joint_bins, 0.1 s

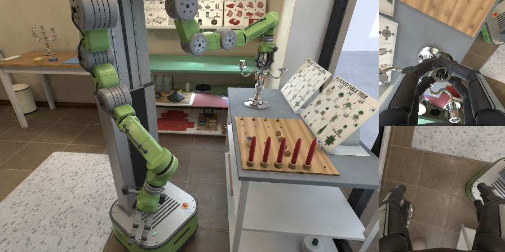R joints 8 -25 50 49 127 101 7, 341 -328 712, -20 -34 -92, -75 66 -8, 126, tips 18 -74 147, 18 74 147, -18 74 147, -18 -74 147. L joints 69 22 58 30 51 -140 41, 267 703 1017, -3 3 -100, -55 -83 0, 0, tips 20 3 144, 18 -6 145, -18 -13 146, -18 13 147. Torso joints 765. Base. Camera 810 -601 1379, -57 66 -49, 76 65 -1

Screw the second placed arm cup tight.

128 128 128 128 128 128 128 255 128 128 128 128 128 128 128 128 128 128 128 128 128 129 123 135 131 124 89 0 128 128 128 128 128 128 128 128 128 128 128 128 128 128 128 128
